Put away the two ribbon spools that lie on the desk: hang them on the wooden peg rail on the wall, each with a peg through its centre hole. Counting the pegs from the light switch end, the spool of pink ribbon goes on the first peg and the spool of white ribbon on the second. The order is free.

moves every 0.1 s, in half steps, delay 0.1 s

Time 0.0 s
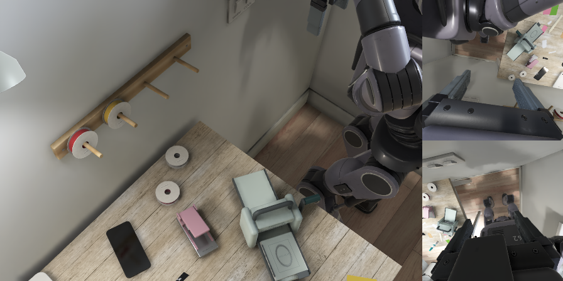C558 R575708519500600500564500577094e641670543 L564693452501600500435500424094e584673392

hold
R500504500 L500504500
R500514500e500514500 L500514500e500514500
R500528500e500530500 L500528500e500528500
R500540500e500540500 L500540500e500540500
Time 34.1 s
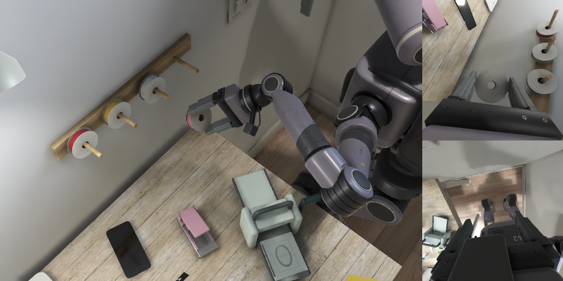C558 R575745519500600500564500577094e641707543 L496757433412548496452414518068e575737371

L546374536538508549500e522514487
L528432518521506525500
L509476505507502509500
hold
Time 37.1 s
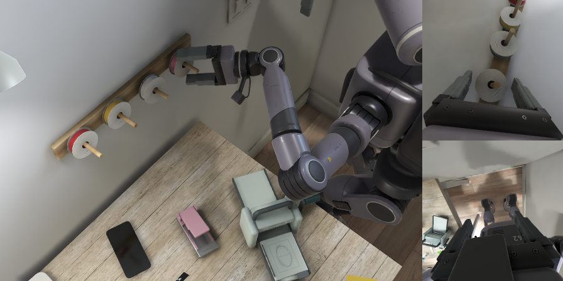C558 R576745519500600500564500577094e641707543 L486739455402520509480402498087e553741381

L556480455e493570479
L564470456
L562466462
L550468470
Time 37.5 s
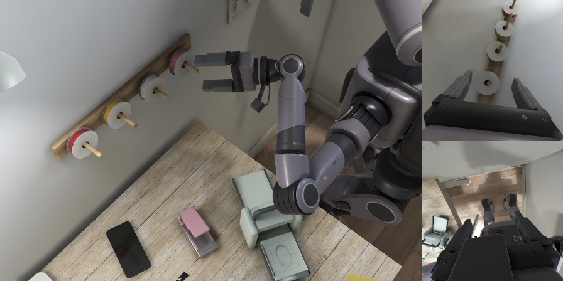C558 R575745519500600500564500577094e641707543 L497734447402519509480402498087e551755377

L535476478
L518488488
hold
hold
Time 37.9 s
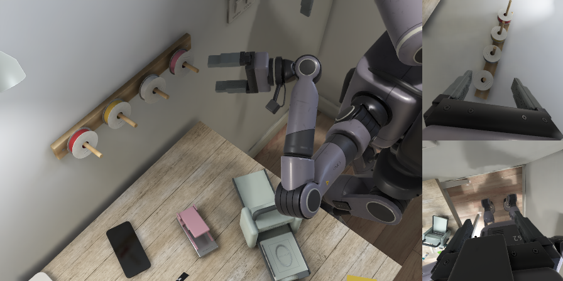C558 R575745519500600500564500577094e641707543 L503730443402520509480402498087e552756376

hold
hold
L500500500
hold
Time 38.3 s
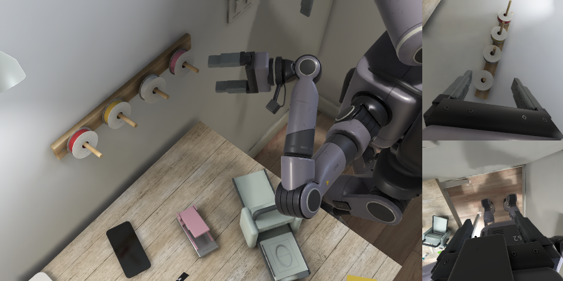C558 R575745519500600500564500577094e641707543 L503730443402520509480402498087e552756376

hold
hold
hold
hold
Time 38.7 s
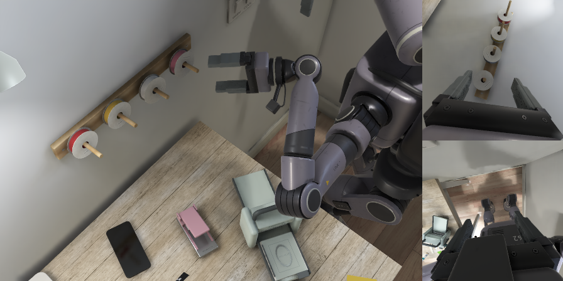C558 R575745519500600500564500577094e641707543 L503730443402520509480402498087e552755376

done
